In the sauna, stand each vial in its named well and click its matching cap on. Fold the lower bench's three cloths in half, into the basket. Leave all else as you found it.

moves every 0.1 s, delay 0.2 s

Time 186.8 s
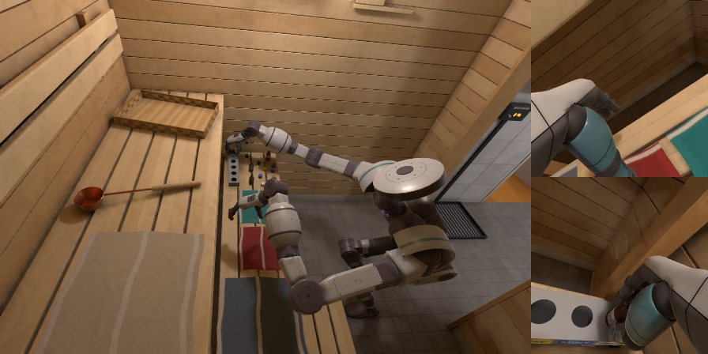C544 R477794601500600500403500526026t522533653i530581655m506579655e611769574 L505767450499600500600501504119t522514652i530370654m506370654e563741343

Rt500495500i500505500m500506500
Rt500491500i500510500m500510500
Rt500489500i500511500m500512500
Rt500494500i500507500
hold
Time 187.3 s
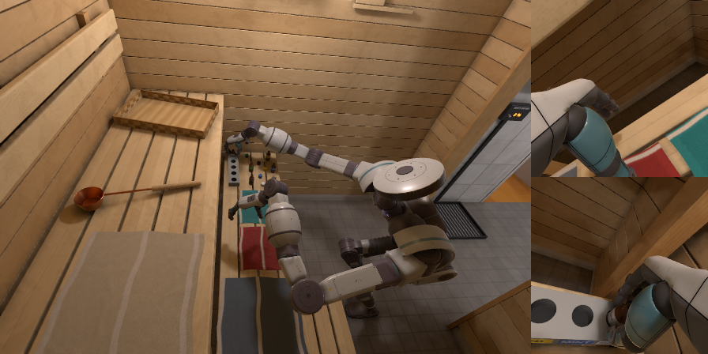C544 R477795601500600500403500526044t522525653i530590655m506589655e611769574 L505767450499600500600501504119t522514652i530370654m506370654e563741343

hold
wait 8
R500493500
R500484500
R500473500
R501467499
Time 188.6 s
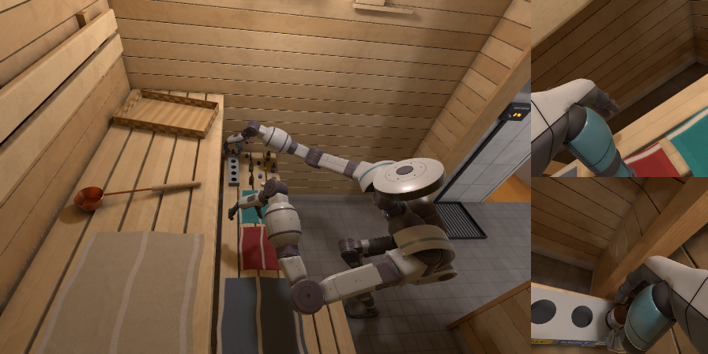C544 R477792601500600500403500526050t522523653i530593655m506593655e611768575 L505767450499600500600501504119t522514652i530370654m506370654e563741343

R503462498
R508463497
R519471494
R531484490
R540494487e540503522
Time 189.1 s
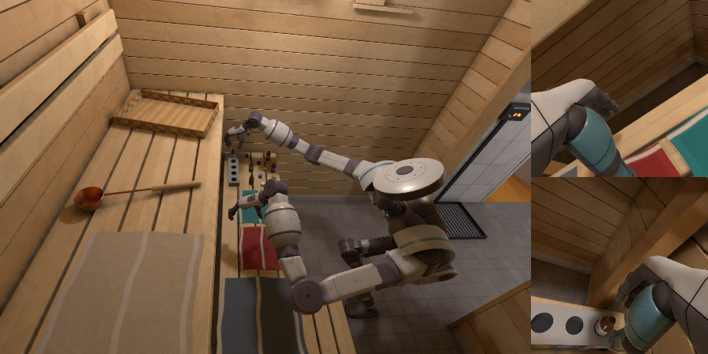C544 R481774600499600500403499526050t522523653i530593655m506593655e611762577 L505767450499600500600501504119t522514652i530370654m506370654e563741343

R544498486
R546499485
R546501484
R546501484499499499500
R545501484e540503512
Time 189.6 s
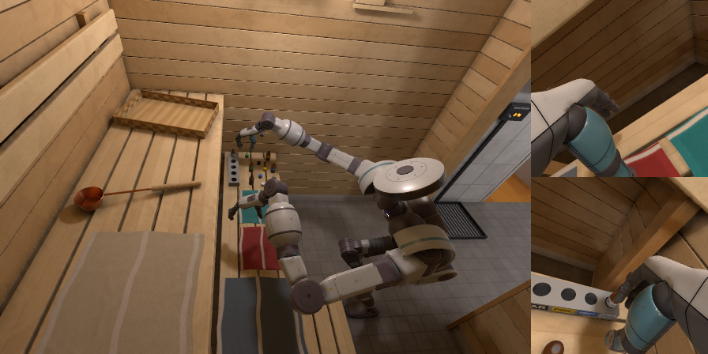C544 R503773593499600501404499526050t522523653i530593655m506593655e634763588 L505767450499600500600501504119t522514652i530370654m506370654e563741343

R545500485e537509507
R545501485e536512504
R546501485e535514501
R547501484
R546501485
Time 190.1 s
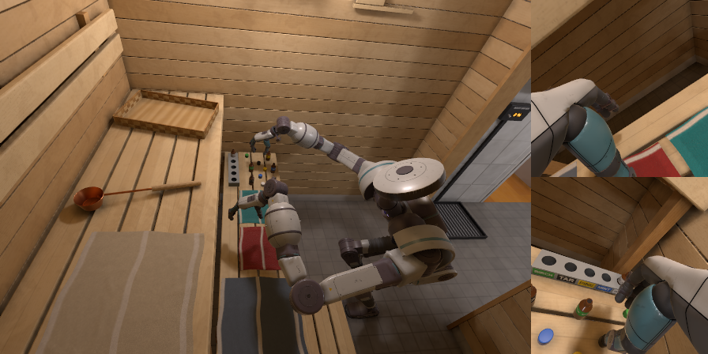C544 R526773585499600501403498526050t522523653i530593655m506593655e654768592 L505767450500600500600500504119t522514652i530370654m506370654e563741343

R544502486
R536511488
R527522491
R515534496
R506541499
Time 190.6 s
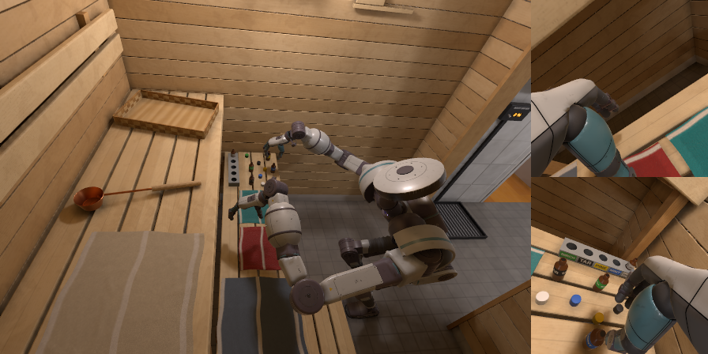C544 R546777578499600500403499526050t522523653i530593655m506593655e669780587 L505767450499600500600501504119t522514652i530370654m506370654e563741343

R501539500
R500533500
R500522500
R501514500
R501506501
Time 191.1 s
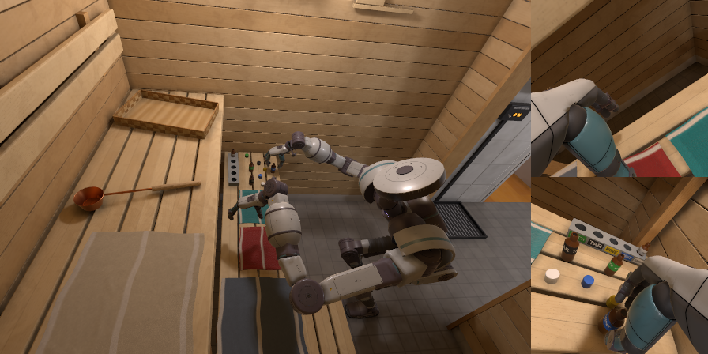C544 R547794577500600500403500526050t522523653i530593655m506593655e675789582 L505767450499600500600501504119t522514652i530370654m506370654e563741343

R500503500
hold
R500500500
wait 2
Rt500504500i500497500m500496500
Rt500506500i500495500m500494500
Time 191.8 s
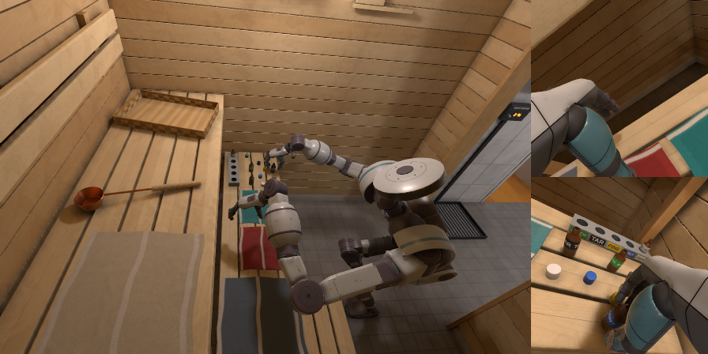C544 R547796578500600500403500526050t522523653i530593655m506593655e676789581 L505767450499600500600501504119t522514652i530370654m506370654e563741343

Ri500495500
Rt499504500i500495500m500494500
Rt499504500i500495500m500494500
Ri500495500m500494500
Rt500504500i500495500m500494500
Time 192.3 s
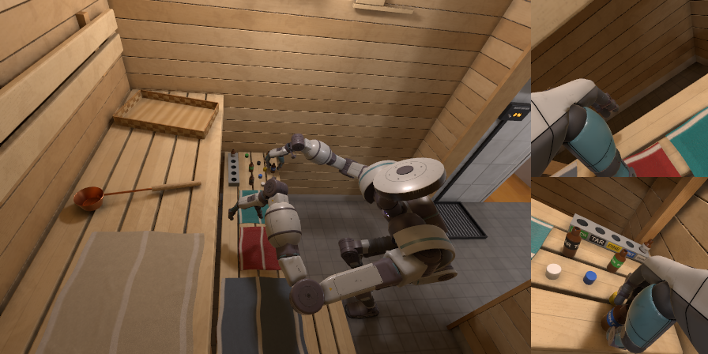C544 R547796578500600500403500526035t521529653i530586655m506585655e676789581 L505767450499600500600501504119t522514652i530370654m506370654e563741343

Rt500504500i500495500m500494500
Rt500504500i500495500m500494500
Rt500505500i500497500m500494500
Rt500503499i500498499m500499499
Rt501510497i500494498m500497498
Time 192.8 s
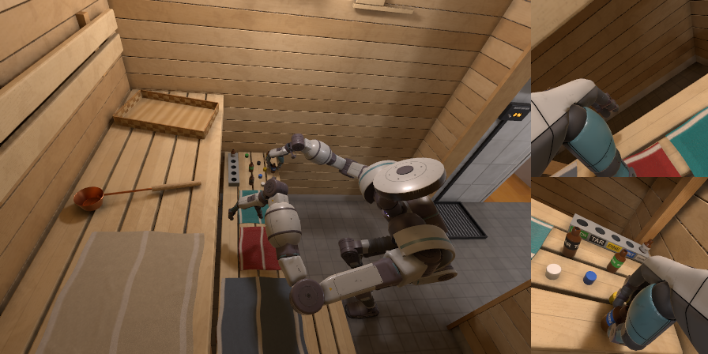C544 R547796578500600500403500526025t521533654i530580655m506577656e676789581 L505767450499600500600501504119t522514652i530370654m506370654e563741343

Rt501517495i499490497m500495497
Rt502518495i499489497
Ri499488497m500494498
hold
hold
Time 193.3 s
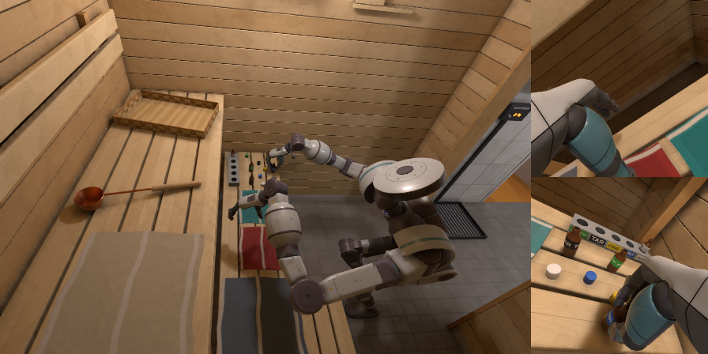C544 R547796578500600500403500526022t521535653i530580655m505577655e676789581 L505767450499600500600501504119t522514652i530370654m506370654e563741343

R500493500
R500485500
R499475500
R500469500
R499463500
R497461500
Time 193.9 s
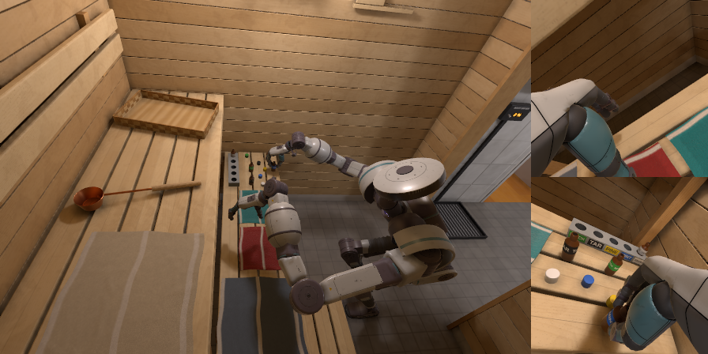C544 R547789578500600500403500526022t521535653i530580655m505576655e673785584 L505767450499600500600501504119t522514652i530370654m506370654e563741343

R489465501
R481474502
R471486504e475477510
R463494505
R457498505
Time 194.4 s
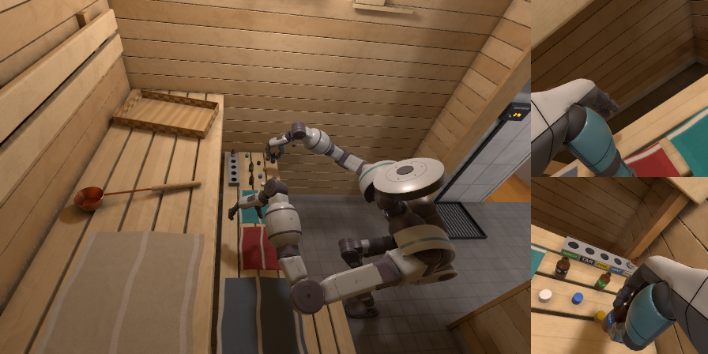C544 R542773578500600500403500526022t521535653i530580655m505576655e664773590 L505767450499600500600501504119t522514652i530370654m506370654e563741343

R456499506
R456500506e467484501
R456500506t501517496i500488496e464493495
R455501506
R455501506
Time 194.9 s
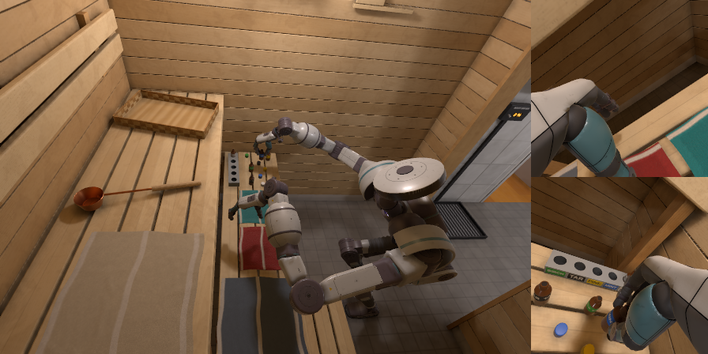C544 R520772581501600500403501526022t521535653i530580655m505576655e647763592 L505767450499600500600501504119t522514652i530370654m506370654e563741343

R455501506
R455501505
R455501505
R456501505
R458504505
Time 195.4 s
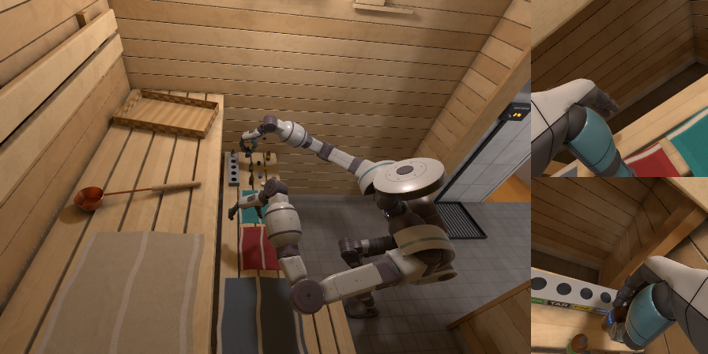C544 R498772585501600500403501526022t521535653i530579654m505576655e625764584 L505767450499600500600501504119t522514652i530370654m506370654e563741343

R463509503
R473519502
R484527501
R493530501
R497528499
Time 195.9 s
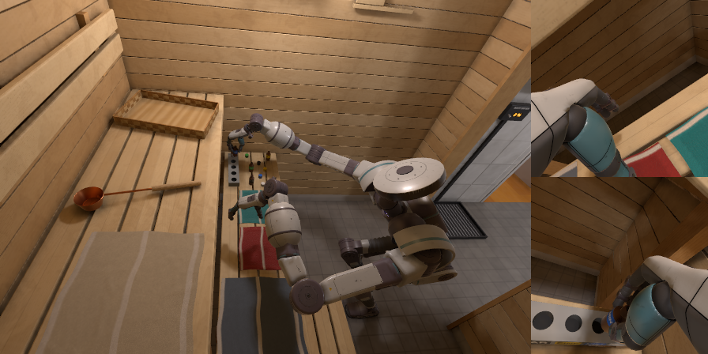C544 R480776587501600500403501525022t521535653i530579654m505576655e611765576 L505767450499600500600501504119t522514652i530370654m506370654e563741343

R499519499
R501512499
R500505500
hold
R500500500
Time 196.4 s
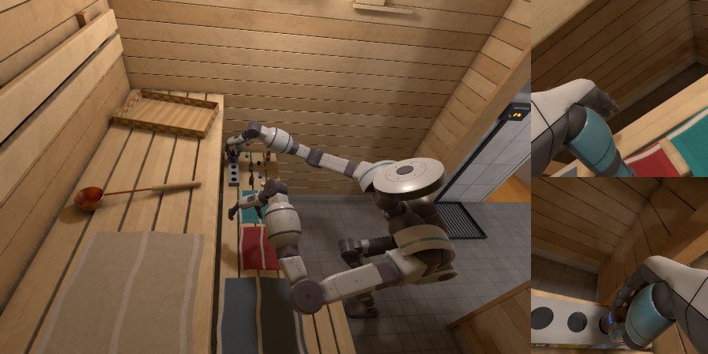C544 R479787587500600500403500525022t521535653i530579654m505576655e613769575 L505767450499600500600501504119t522514652i530370654m506370654e563741343

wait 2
R500501500
R500503500
R500506500
R500507500
R500508500
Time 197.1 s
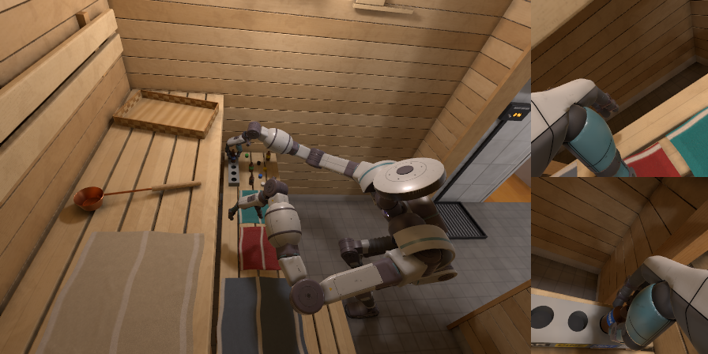C544 R479788587500600500403500525022t521535653i530579654m505576655e613770575 L505767450499600500600501504119t522514652i530370654m506370654e563741343

R500508500
R500509500
R500508500
R500506500
R500504500
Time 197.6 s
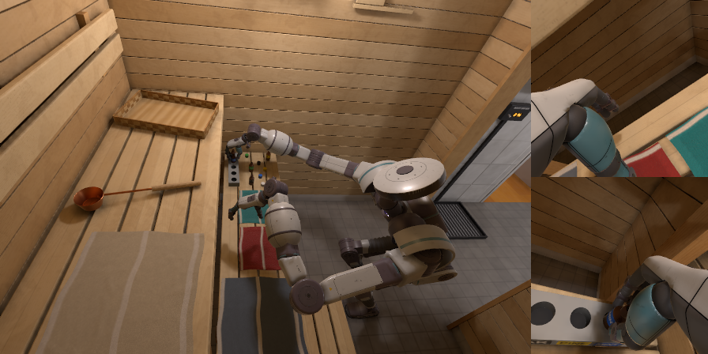C544 R479792587500600500403500525022t521535653i530579654m505576655e614771575 L505767450499600500600501504119t522514652i530370654m506370654e563741343

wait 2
Rt501509498i500494499m501497499
Rt500499500i500499500m500499500
Ri500501500m500501500
hold
Rt500500499i500501500m500501500
Rt500499500i500501500m500502500
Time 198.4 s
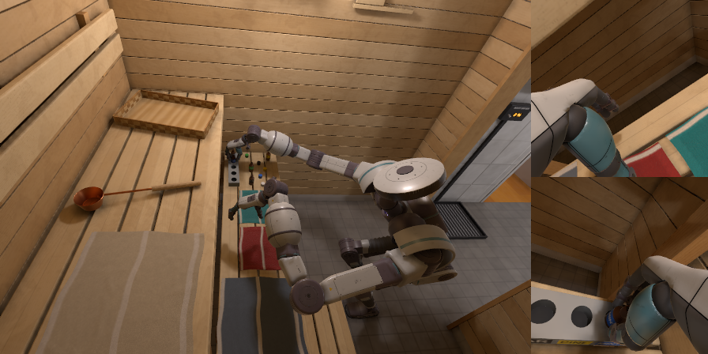C544 R479794587500600500403500525026t520533653i530581655m505577655e614772574 L505767450499600500600501504119t522514652i530370654m506370654e563741343

Rt500495500i500505500m500506500
Rt501491500i499510499m500513499
Rt501490500i500511500m500513500
Rm500510500
Rt500498500
Ri500501500
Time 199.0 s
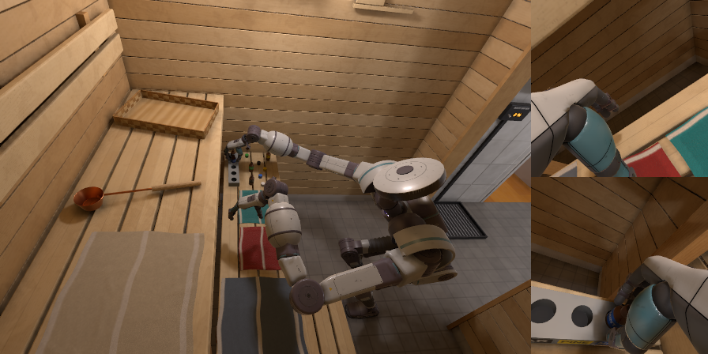C544 R479794587500600500403500525047t521524653i530591654m505591654e614772574 L505767450499600500600501504119t522514652i530370654m506370654e563741343

hold
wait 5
R500493500
R500484500
R500473500
R500467500
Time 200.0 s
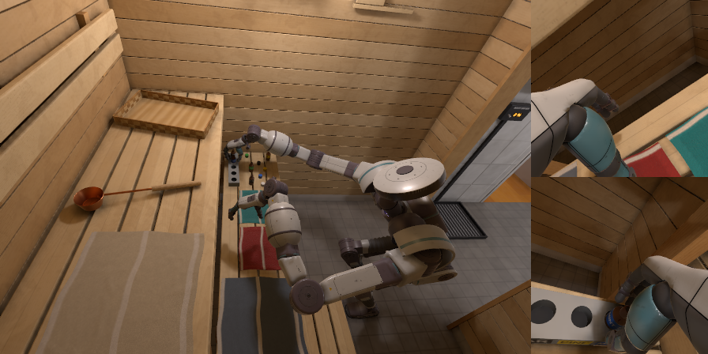C544 R479791587500600500403500525050t521523653i530593655m505594655e613771575 L505767450499600500600501504119t522514652i530370654m506370654e563741343

R503463502
R509464503
R521473508
R532485511e528493521
R540495514
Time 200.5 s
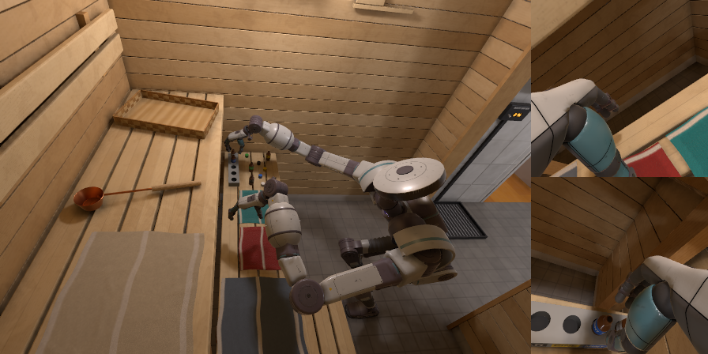C544 R483774588499600500403499525050t521523653i530593655m505594655e614765578 L505767450499600500600501504119t522514652i530370654m506370654e563741343

R544498516
R545500516
R546500516
R544500515e543498515
R544499516e533515504
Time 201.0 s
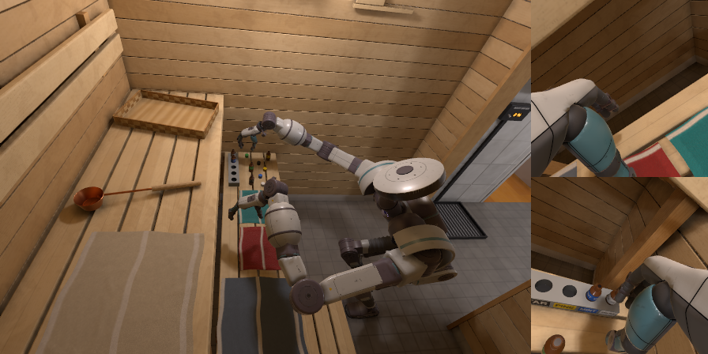C544 R505773596499600501403499526050t521523653i530593655m505594655e637762590 L505767450499600500600501504119t522514652i530370654m506370654e563741343

R544501516e531522499
R545502517e533518500
R545502516
R544502516
R536512513
